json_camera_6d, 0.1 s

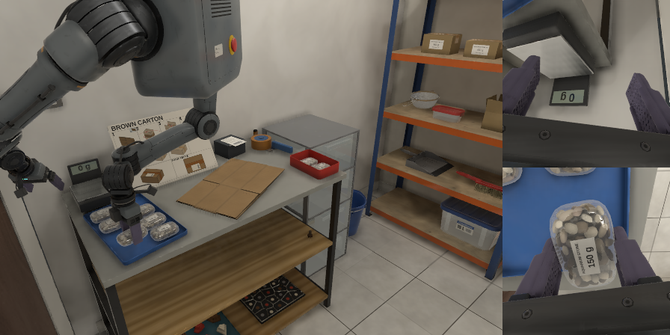R -373 213 1078, 4 89 45, 72 29 -63, 55. L -704 65 1173, 0 48 88, -100 5 -3, 94. Base. Camera 714, -3 -90 -44
{"right": {"position": [-0.373, 0.213, 1.078], "rotation": [0.696, -0.343, 0.631, 0.717, 0.288, -0.635], "gripper": 0.055}, "left": {"position": [-0.704, 0.065, 1.173], "rotation": [0.061, 0.875, -0.480, -0.998, 0.053, -0.030], "gripper": 0.094}, "base": [0.000, 0.000, 0.000]}

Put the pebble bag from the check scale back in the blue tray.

{"right": {"position": [-0.372, 0.241, 1.092], "rotation": [0.699, -0.339, 0.630, 0.714, 0.285, -0.639], "gripper": 0.040}, "left": {"position": [-0.704, 0.065, 1.173], "rotation": [0.061, 0.875, -0.480, -0.998, 0.054, -0.029], "gripper": 0.094}, "base": [0.000, 0.000, 0.000]}
